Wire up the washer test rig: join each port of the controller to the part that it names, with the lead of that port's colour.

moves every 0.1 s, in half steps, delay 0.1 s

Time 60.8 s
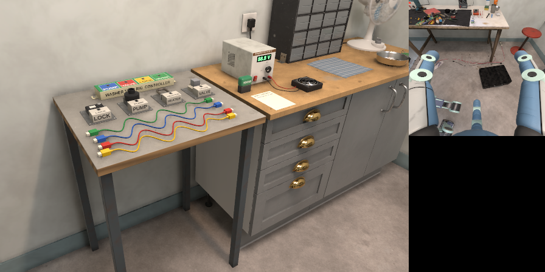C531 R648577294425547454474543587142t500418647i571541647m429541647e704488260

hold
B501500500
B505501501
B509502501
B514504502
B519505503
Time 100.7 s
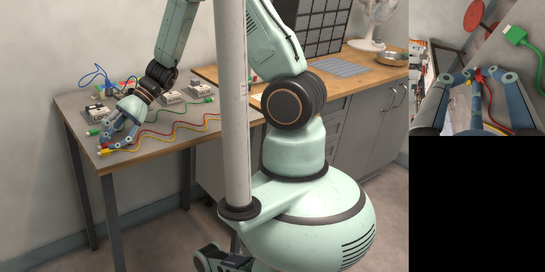C531 R436620444442560445544580541016t500488646i516508647m484508647e506505460

Rt500512493i479490487m521490487
Ri479492488m521492488
Rt500507496
Rm520492489
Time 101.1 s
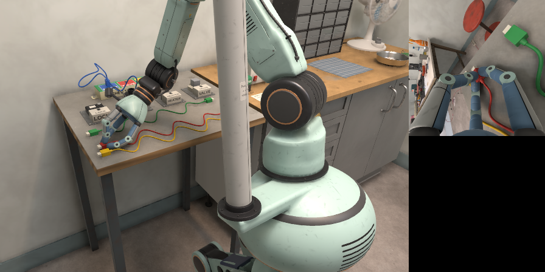C531 R436621444442560445544580541007t500495643i514503646m486505646e506505460

hold
R500502500
R500504500
hold
hold
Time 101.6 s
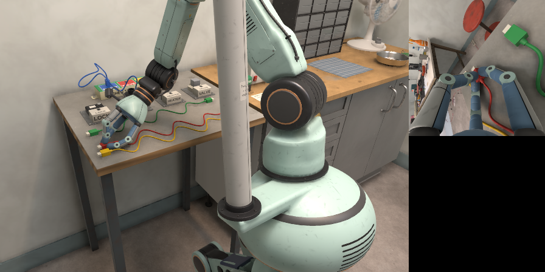C531 R436621444442560445544580541007t500495643i514503646m486504646e506505460

R500498500
R500486500
R502468501502500499500
R508446508506500492500
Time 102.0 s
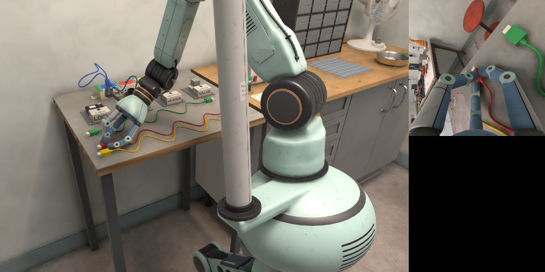C531 R436620445442560445544580541007t500495643i514503646m486504646e507504460

R515426517512500482500
R523412529519500472500
R532406541527502463500
R546420562530502458500
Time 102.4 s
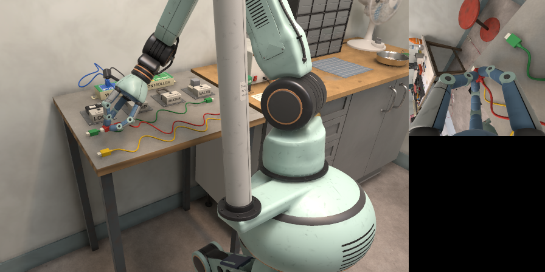C531 R439605448449571451553571547007t500495643i514503646m486504646e519494451

R559442577530502458500
R565464586530502458500
R570476586528502459500
R570484588527502461500
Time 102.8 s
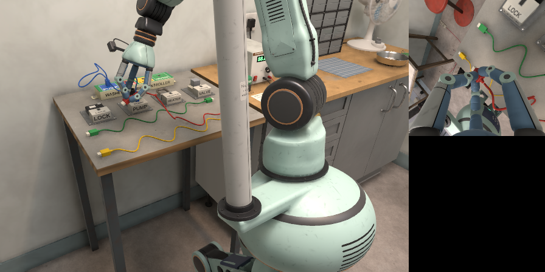C531 R450593461470589467569545557007t500495643i514503646m486504646e530487443

R570492588525502462500
R573496590525502462500
R573500590525502464500
R573502590525500464500
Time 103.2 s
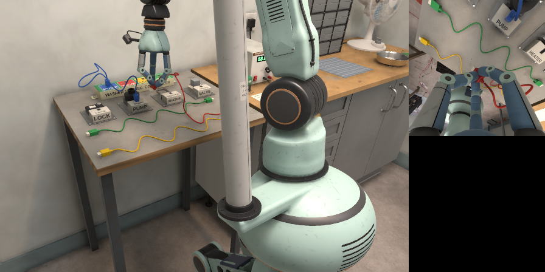C531 R468590483498599488579509561007t500495643i514503646m486504646e530487444

R572504588525500464500
R573506590525500464500
R572510588523502464500
R572514588525502462500
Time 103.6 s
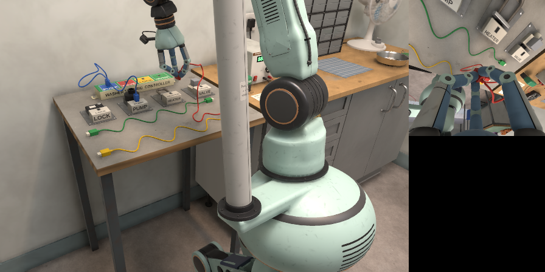C531 R484590503523597506578478559007t500495643i514503646m486504646e528489448

R570520586525500464500
R562538582523500464500
R553556577522500467500
R522558573516500477500
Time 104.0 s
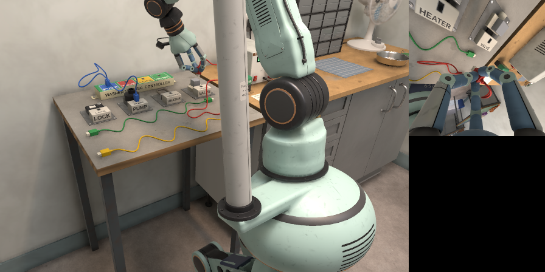C531 R500594522547586521569450552007t500495643i514503646m486504646e522495456

R492548562509500487500
R484540546
R487532527
R494520510
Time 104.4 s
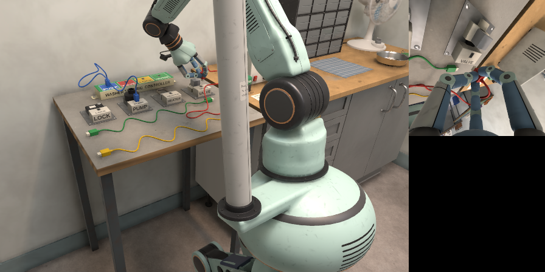C531 R502603535557578527563438547007t500495643i514503646m486504646e513505467

R498512501
hold
R500504500
R500502500
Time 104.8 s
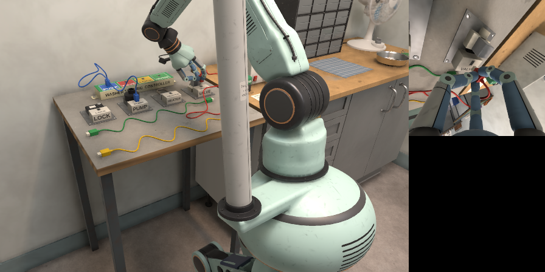C531 R500607537557578527563438547007t500495643i514503646m486504646e512507468

hold
hold
R501502502502502506500
R503506503503502510500
